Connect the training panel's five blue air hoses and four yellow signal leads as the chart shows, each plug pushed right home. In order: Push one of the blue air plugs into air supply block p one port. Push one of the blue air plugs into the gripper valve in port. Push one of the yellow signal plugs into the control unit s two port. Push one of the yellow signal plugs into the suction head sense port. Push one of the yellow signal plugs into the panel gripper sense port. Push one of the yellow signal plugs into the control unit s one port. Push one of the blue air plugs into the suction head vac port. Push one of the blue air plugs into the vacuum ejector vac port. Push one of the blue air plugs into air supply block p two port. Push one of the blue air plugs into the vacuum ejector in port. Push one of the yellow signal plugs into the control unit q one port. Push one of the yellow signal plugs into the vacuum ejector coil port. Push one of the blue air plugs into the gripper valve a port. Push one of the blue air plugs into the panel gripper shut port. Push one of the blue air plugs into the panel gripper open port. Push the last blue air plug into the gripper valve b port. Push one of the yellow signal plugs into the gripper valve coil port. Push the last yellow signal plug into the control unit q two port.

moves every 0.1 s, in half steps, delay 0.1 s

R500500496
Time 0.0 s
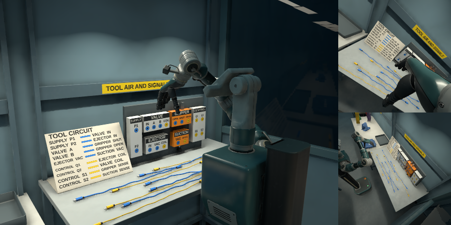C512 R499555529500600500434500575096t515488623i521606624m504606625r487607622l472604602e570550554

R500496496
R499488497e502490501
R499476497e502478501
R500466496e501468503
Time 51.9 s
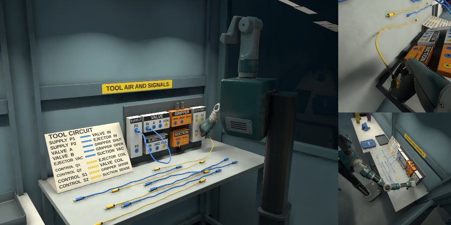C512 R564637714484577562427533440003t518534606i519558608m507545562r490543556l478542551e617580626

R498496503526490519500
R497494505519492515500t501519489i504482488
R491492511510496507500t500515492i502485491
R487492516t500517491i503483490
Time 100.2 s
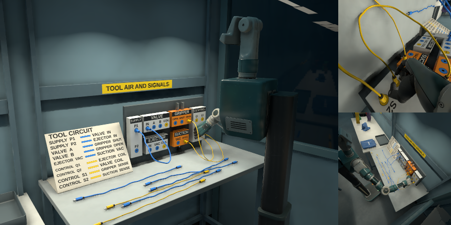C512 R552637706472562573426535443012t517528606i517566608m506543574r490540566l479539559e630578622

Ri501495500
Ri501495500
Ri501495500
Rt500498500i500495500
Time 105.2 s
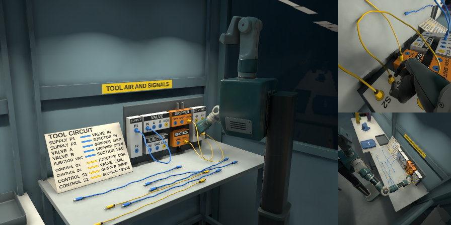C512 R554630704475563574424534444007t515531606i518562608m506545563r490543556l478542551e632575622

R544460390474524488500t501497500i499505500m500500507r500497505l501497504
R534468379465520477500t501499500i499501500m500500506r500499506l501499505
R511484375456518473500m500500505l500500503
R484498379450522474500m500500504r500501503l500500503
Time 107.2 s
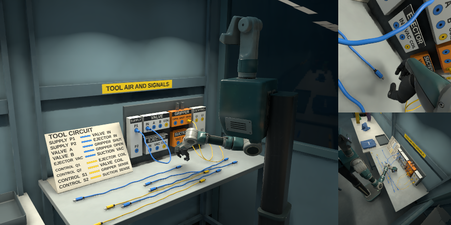C512 R521653634522593528436492577015t517526607i517568608m506544574r490540566l478539559e610614592

R477520487
hold
hold
hold
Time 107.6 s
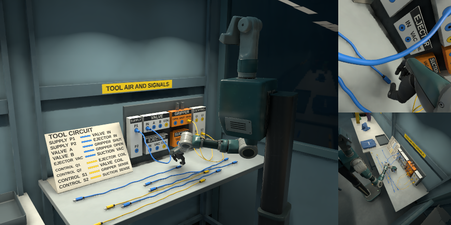C512 R516657632523594527438493578015t517526607i517568608m506544574r490540566l478539559e603616589

hold
hold
hold
R500500500
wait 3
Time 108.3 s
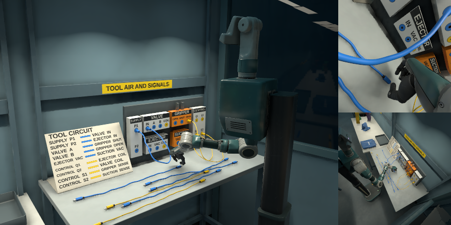C512 R516657633523594527438493578015t517526607i517568608m506544574r490540566l478539559e603616589

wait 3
R499502494506500494500
R497504493509502489500
R496504492512502486500
R496504492512502486500
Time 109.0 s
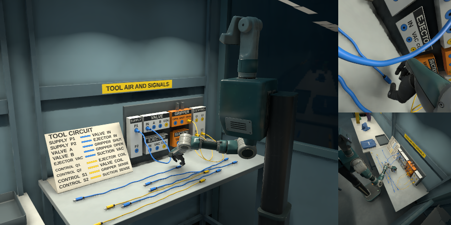C512 R516657632527591530438493578015t517526607i517568608m506544574r490540566l478539559e602617588

R496506492512500486500
R497506493513500484500
R497504493514502486500
R496506492513502487500
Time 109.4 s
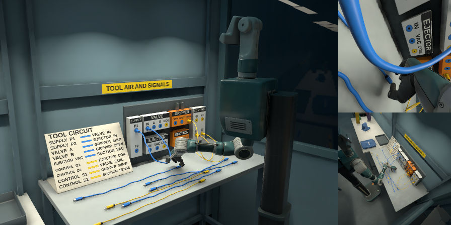C512 R516659632537584538438492578015t517526607i517568608m506544574r490540566l478539559e597617587

R496510492512502486500
R497512493511502488500
R499518494
R502520497
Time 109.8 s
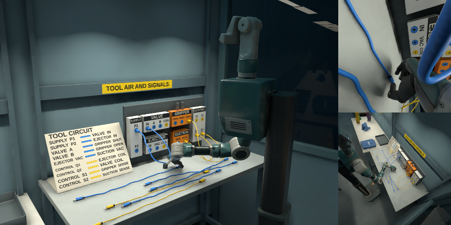C512 R515661631545578544438492578015t517526607i517568608m506544574r490540566l478539559e592618585

R501520498
R499516497
hold
hold
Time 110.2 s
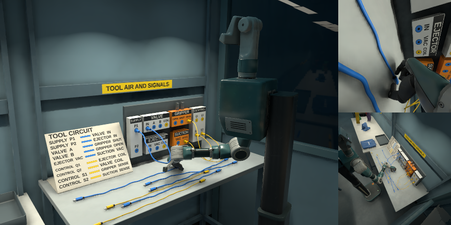C512 R515664631545577544438491578014t516526606i517568608m506544574r490540566l478539559e591618585

Rt502500500
hold
Rt502502501i500497500
Rt502504501i501495500
R501500498i501495500e502496508
R501500498t502504500i501495500
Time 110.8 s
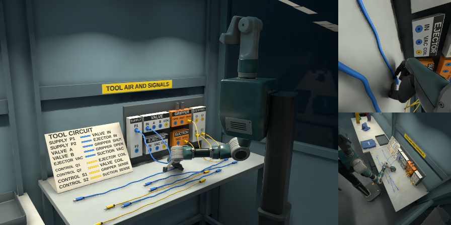C512 R515665631545578544438492578011t515528606i518564608m506544574r490540566l478539559e591618585

R501498498i500495500
Rt502503500i501495500
Rt501503500i500494500
Rt501503500i501494500
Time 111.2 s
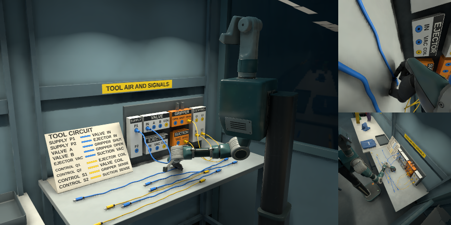C512 R515664631545578544438492578004t517532606i519559608m506544574r490540566l478539559e591618585

Rt501502498i501496497
R501496498t502510494i503490492m500500498r500501498l501500498
R503476499501498498500t502517490i503484488m500500497r500500497
R507450504499494497500t501512494i501488493m500500497l501501497
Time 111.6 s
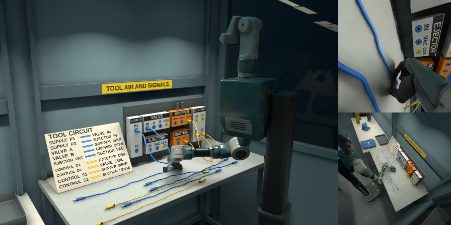C512 R515664631545577544438492578002t518533606i521557608m506544573r490540564l479539558e591618586

R526444519497478493500t501507496i499492495m500500497r500500497
R546450535496460488500m500500497r500500497l500500498
R548462546496448485500t501508495i502490494m500500497l500500498
R536472550495442482500t500510494i502488493m500500497r500500497l500500498
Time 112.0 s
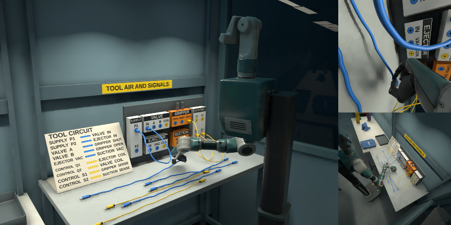C512 R522653637540576552423498563002t518533606i519558608m506544569r491540561l479540555e601615593

R517478550495440482500t501512493i503486491m500500497l500501498e566436577
R502480547493440481500t501514492i503485490m500500497r499501497l500501498
R497484541492440483500t501516490i504483488m500500497l500501498
R498486532492440483500t501518489i504482487m500501498
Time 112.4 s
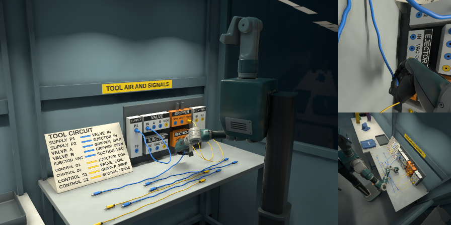C512 R524648648525573563404512524002t518534606i519557608m507544565r490541558l479541553e616602608

R499490523494438484500m500501498r500501499l500501499
R498492521494438484500
R498494521492440483500r500502499
R498494525493440481500
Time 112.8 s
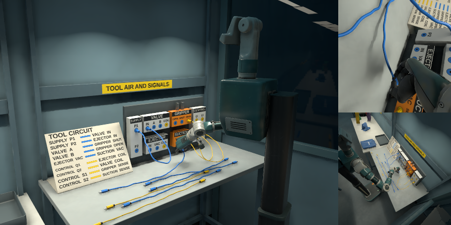C512 R523646654505574567405525479002t518534606i519557608m507545562r490542556l478542551e622587620

R501496542492444483500
R506498559493454486500
R509500570496470492500
R510504569498484496500
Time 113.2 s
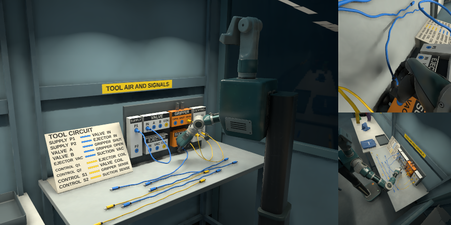C512 R523646664490577562423533446002t518534606i519557608m507545562r490543556l478542551e620575627

R508502549498492499500t501514491i503485490l500500499
R506500528t500509494i502489493m500501499r500501499
R503500514t500507496i502491495
R501500506
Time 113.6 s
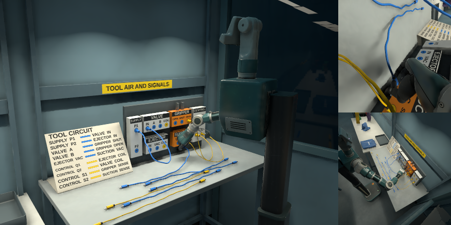C512 R524647674487578561426533441003t518534606i518558608m507546562r490543555l478542550e617574629

Rm500499501
hold
hold
hold
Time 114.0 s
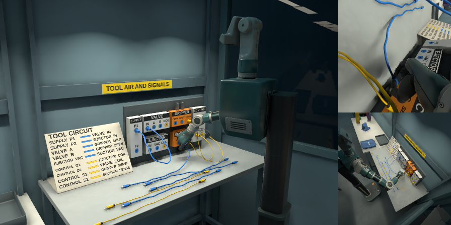C512 R524647675487578561426533442003t518534606i520558608m507545562r490543555l478542550e617574629

hold
R501498496
hold
hold
R501498496
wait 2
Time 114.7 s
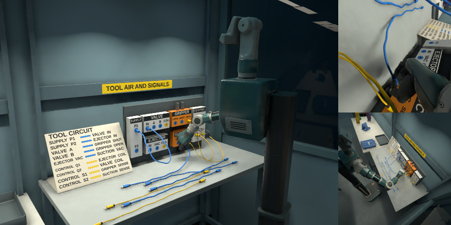C512 R524647675487578561426533442003t518534606i520558608m507545562r490543555l478542550e617574629

hold
hold
hold
R497490501502500501500
R494482506503500502500
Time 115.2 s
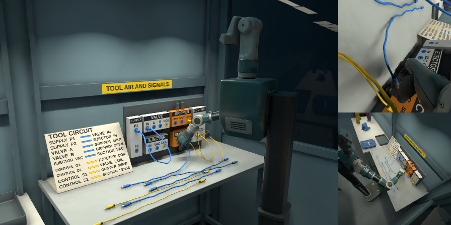C512 R524647675487578561426533442003t518534606i520558608m507545562r490543555l478542550e617574628

R492480509503500502500
R492482509503500502500
R490488508
R491494506
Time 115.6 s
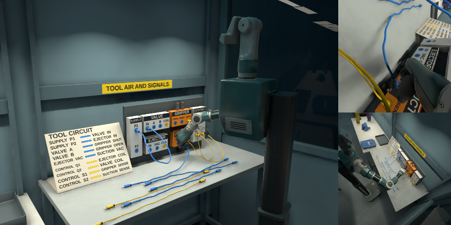C512 R523643677486576563425533442003t518534606i520558608m507545562r490543555l478542550e616574629

R491498506
R494498506
R496498502
Rt500508495i500490494
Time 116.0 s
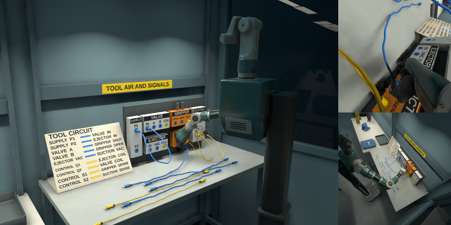C512 R521643679486576563425533442003t518534606i520558608m507545562r490543555l478542550e614575629

Rt501510494i501488493r500500501
Rt501512493i502486492
Rt501514492i503484490
R500498500505496503500t500513492i501485490
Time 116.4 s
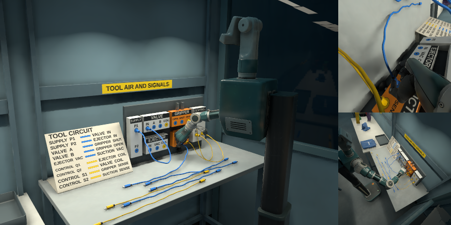C512 R521643679486576563425533442002t518534606i520558608m507545562r490543556l478542550e613575629

R499496502518492512500t501515491i502483489
R498492503526490519500t502517489i504482487
R496492507519492515500i504481487
R492492512509496508500
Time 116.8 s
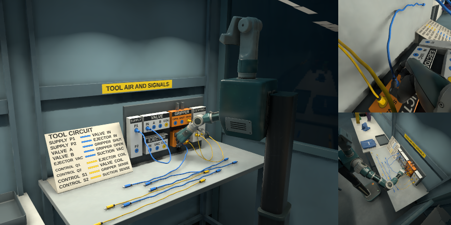C512 R520643680476567570426534442003t518534606i519558608m507545562r490543556l478542550e617575628

R489492517i504481487
R490492519503500502500
hold
hold
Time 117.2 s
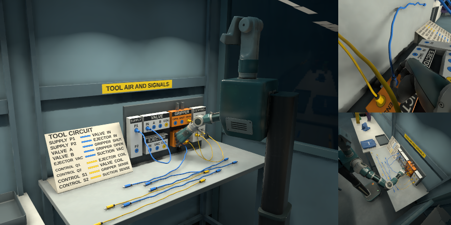C512 R519642681473565571426534442002t521534606i519558608m507545562r490543556l478542550e617576628

R496494509
hold
R499494504
R506496494t498517489
R511496491
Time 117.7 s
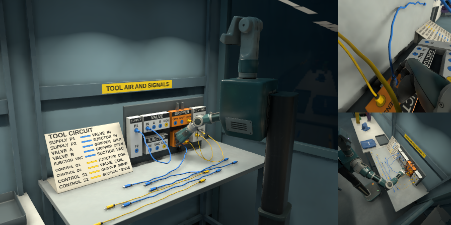C512 R519642681473565572426534442002t521534606i519558608m507545562r490543556l478542550e616576628

R509496489
hold
R506496492t500517489i504480485
hold
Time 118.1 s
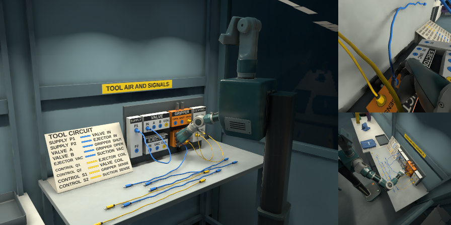C512 R519642681473564572426534442002t518534606i519558609m507545562r490543556l478542550e618575628

Rt500511494i502487491
Rt501502499i501497499
R503496495t501499500i499501500
Rt501498500i498502500
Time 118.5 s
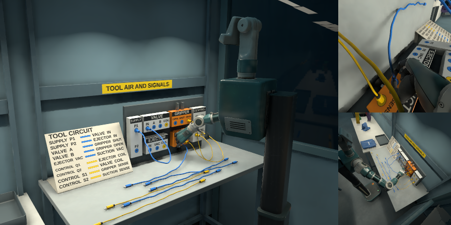C512 R520642681473564572426534442002t517534606i521558609m507545562r490543556l478542550e618575628

R503492492t501497500i500502499
R510476481t500497500i499502499
R511458462496504502500t500493501i499508499m500499503r500498502l501499502
R497444436488514504500i498508499m500499506r500499503l500499503
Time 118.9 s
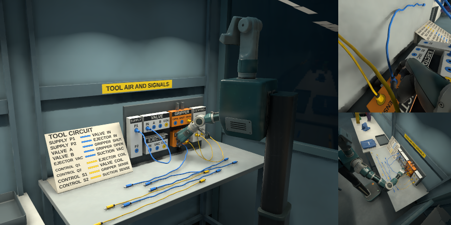C512 R521640679473564572426534442007t518531606i519562609m507545562r490543556l478542550e620574628

R477438415481522507500t499497500i498504499m500500507r500498507l501498506
R457434402476530508500i499500499m500500506l500499504
R449436396472534510500m500500505r500500504
R447436395471534512500m500500504r500500502l500500502
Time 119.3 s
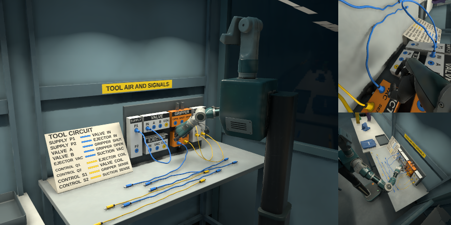C512 R517628663480572567416523450015t517526607i517568608m507544570r490541563l478540556e623572628

R447436395471534512500r500500502
R447436395471536512500
R445440394469536511500r500499501l500500502
R441450394468538512500r500499501
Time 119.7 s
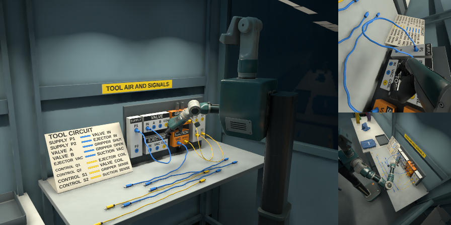C512 R506615640489584553405507470014t517526606i517568608m507544574r490541565l478540558e614579627

R433460395465540513500
R427478396465540513500l501499501e398548466
R420494399465542513500e397548456
R417512404462544513500
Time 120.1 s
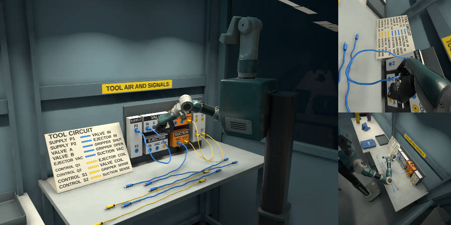C512 R492607618494594533400494498014t517526606i517568608m507544574r490540566l478539560e594589622

R414524409462544513500
R413534414464542515500
R414540417464542515500
R416550420464542515500e437534418
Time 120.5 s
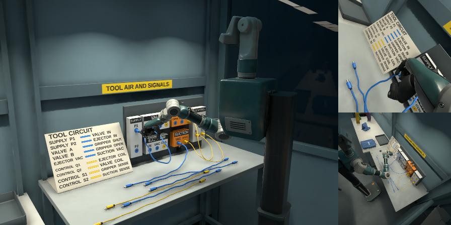C512 R473612598491599508406489533014t517526606i517568608m507544574r490540566l479539560e573600607

R420560425464544515500e449522432
R430576435463544516500e464524431
R445594445463544516500e483534421
R459606456466542516500e497536421
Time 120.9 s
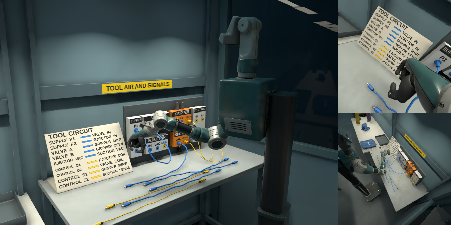C512 R456625581480597485423494563014t517526606i517568608m507544574r490540566l479539560e562606590

R478610468471536512500
R499604483479526510500
R515588496488516507500
R526568505495508504500
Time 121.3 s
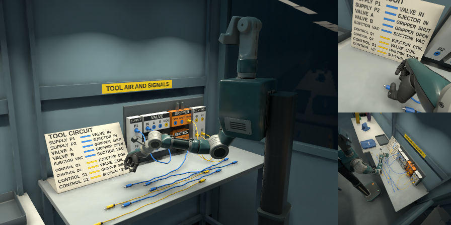C512 R449647574466590471442504581014t517526606i517568608m507544574r490540566l479539560e563613576

R524546507
R515524503
R504506501500500500500
R499500497
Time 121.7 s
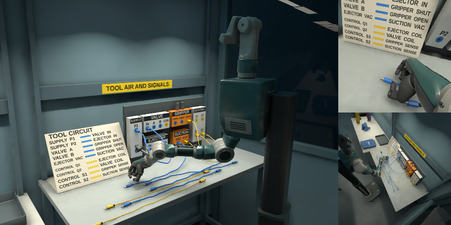C512 R453657575464588470445505583014t517526606i517568608m507544574r490540566l479539560e568616574

hold
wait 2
R501500498
R502500501
hold
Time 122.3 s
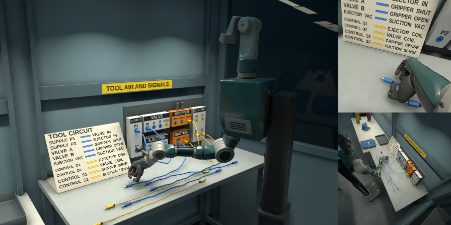C512 R453658575464588470445506583014t517526606i517568608m507544574r490540566l479539560e568616574

R501498498
hold
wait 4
R492510490500498500500
R487520484
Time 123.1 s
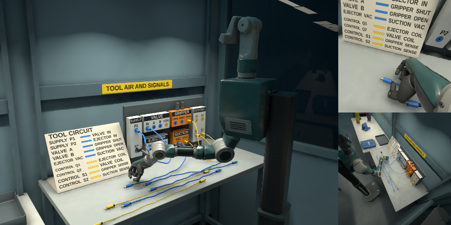C512 R453658575464588470445506583014t517526606i517568608m507544574r490540566l479539560e568616574

R488522485502498501500
R493522488502498501500
R497522493
R501522496
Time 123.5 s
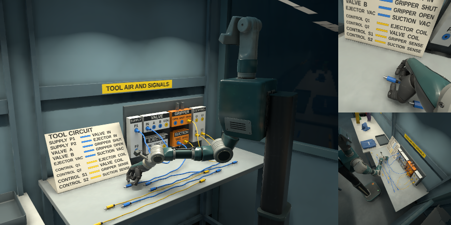C512 R451662573464588470444505582014t517526606i517568608m507544574r490540566l479539560e566616572

R501516498
R501512498
R501506498e497496508
Re497496508
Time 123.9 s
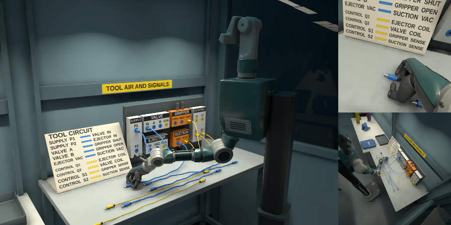C512 R451666572464588470444505582014t517526606i517567607m507544574r490540566l479539560e566616571

hold
hold
Rt500505500i500496501
R501502498
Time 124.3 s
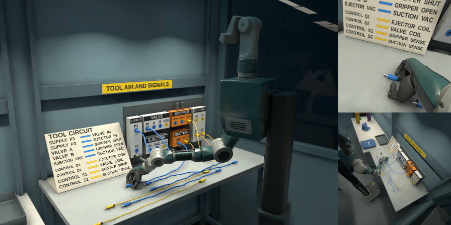C512 R451666572463588470444505582014t517526606i517567607m507544574r490540566l479539560e566615572

R502500497i500496501
R502500497i500495500
Rt501501500i501495500
Rt501502500i501495500
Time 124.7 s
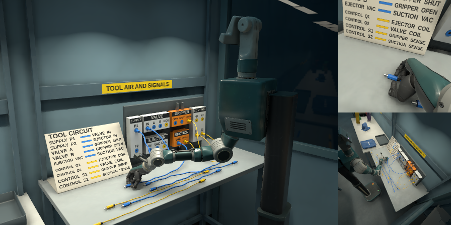C512 R451666572464588470444505582006t517531606i518562608m507544574r490540566l479539560e566615572

Rt500503500i500495500
Ri499500500
R501496498t500507496i501493496m500500499r500500499l500500499
R502476497t502515492i503486492m500500497r500500497l500500497
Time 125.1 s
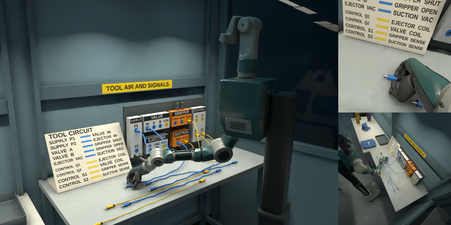C512 R451666572464588470444505582003t517533607i518559608m507544574r490540566l479539560e566615572

R507450493499504502500t502517490i504483489l501500497
R527428477496518502500t502512494i503487493m500500497r500500497
R553416460492534502500t501509495i502490495m500500497r500500497l501501497e530518477
R578416451489548502500t501511494i502488494m500500497e539520473
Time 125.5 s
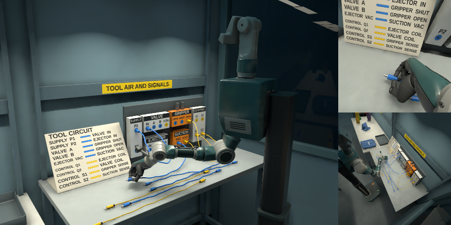C512 R455654570460587471451507587001t518535606i518558607m507544570r491540563l479539557e569617571

R597428459489554502500t501513493i503486492m500500497r500500497l500500498e545518479
R610448489489550502500t502515492i503485491m500500497r500500497l500500498e561518488
R618466525492544502500t502517490i504483489m500500497l500500498e577518496
R619480552493538500500t502519489i504482488m500500497r499501498l500501498e585510527
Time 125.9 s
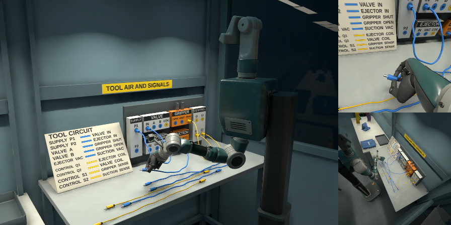C512 R476640565450584481485513598001t518534606i519557608m507544566r491540559l479540553e580621566

R616488567494532501500m500500497e589500547
R612494574494528501500m500501498l500501499e596500525
R610496577493530500500r500501499l500501499e595498505
R600498585493536500500e582494506
